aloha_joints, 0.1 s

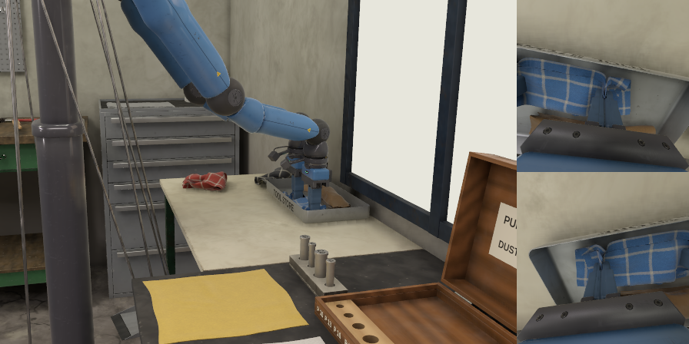R joints -18 30 46 0 -76 18, 569 -59 820, 0 0 -100, 0 100 0, 3. L joints -15 28 49 0 -77 15, 569 83 821, 0 0 -100, 0 100 0, 5. Torso joints 786. Base. Camera -31 -1522 1289, 27 93 -23, 96 -28 1
[-0.265, 0.495, 0.857, -0.002, -1.350, 0.267, 0.05, -0.312, 0.529, 0.795, -0.003, -1.324, 0.314, 0.04, 0.786, 0.000, 0.000, 0.000]

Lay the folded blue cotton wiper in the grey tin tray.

[-0.264, 0.497, 0.849, -0.002, -1.344, 0.266, 0.20, -0.310, 0.536, 0.779, 0.000, -1.319, 0.311, 0.20, 0.786, 0.000, 0.000, 0.000]
